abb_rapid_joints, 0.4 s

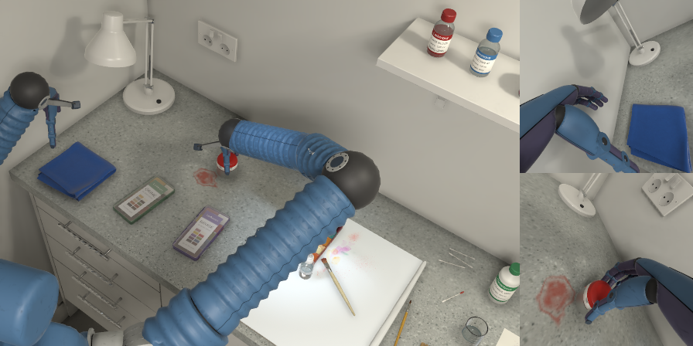R joints -34 126 15 108 71 -34 68, 725 -510 51, 0 0 -100, 98 -17 1, 59, tips 15 7 145, 23 82 142, 6 81 142, -10 75 138. L joints 67 6 -38 99 23 -116 44, 761 -40 204, 0 0 -100, -100 0 0, 116, tips 15 27 139, 23 -111 142, 6 -111 142, -11 -112 137. Torso joints 351. Camera -498 -290 1410, 64 -17 -75, -17 -98 8
T_ROB_R: MoveAbsJ [-33.8,126.4,14.7,107.5,71.2,-33.7,67.7], vmax, fine, tool0;
T_ROB_R: g_MoveTo 59.4;
T_ROB_R: Set_thumb [14.6,7.1,144.8];
T_ROB_R: Set_index [23.2,81.8,142.2];
T_ROB_R: Set_middle [5.8,81.0,142.1];
T_ROB_R: Set_ring [-10.3,74.9,137.5];
T_ROB_L: MoveAbsJ [66.7,5.9,-38.4,98.9,23.2,-115.7,44.1], vmax, fine, tool0;
T_ROB_L: g_MoveTo 116.2;
T_ROB_L: Set_thumb [15.1,26.8,138.8];
T_ROB_L: Set_index [23.0,-110.9,142.2];
T_ROB_L: Set_middle [6.0,-110.8,142.1];
T_ROB_L: Set_ring [-10.5,-111.5,137.5];
Set_torso [351.4];

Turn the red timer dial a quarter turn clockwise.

T_ROB_R: MoveAbsJ [-35.6,127.1,16.1,108.0,66.9,-39.0,79.1], vmax, fine, tool0;
T_ROB_R: g_MoveTo 44.4;
T_ROB_R: Set_thumb [18.6,43.1,144.8];
T_ROB_R: Set_index [21.2,55.8,136.2];
T_ROB_R: Set_middle [5.8,67.0,138.1];
T_ROB_R: Set_ring [-10.3,75.0,137.5];
T_ROB_L: MoveAbsJ [66.7,5.9,-38.4,98.8,23.2,-115.6,44.0], vmax, fine, tool0;
